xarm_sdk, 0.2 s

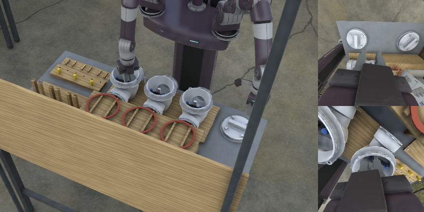R 361 -172 155, -1 0 -100, 71 -70 0, 17. L 408 433 282, 0 0 -100, 99 -17 0, 30. Base. Camera 1574 491 1559, -61 -25 -76, -41 91 3
right.set_servo_cartesian([360.7, -171.8, 155.3, -179.8, 0.3, 45.5])
right.set_gripper_position(153)
left.set_servo_cartesian([408.0, 433.3, 282.1, 179.9, -0.2, 80.5])
left.set_gripper_position(269)
base.move(0.0, 0.0, 0.0)

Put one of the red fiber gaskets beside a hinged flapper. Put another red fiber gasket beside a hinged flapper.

right.set_servo_cartesian([361.2, -171.7, 169.6, -179.8, 0.4, 46.0])
left.set_servo_cartesian([412.8, 417.1, 281.3, 179.9, -0.1, 81.2])
base.move(0.0, 0.2, 0.0)
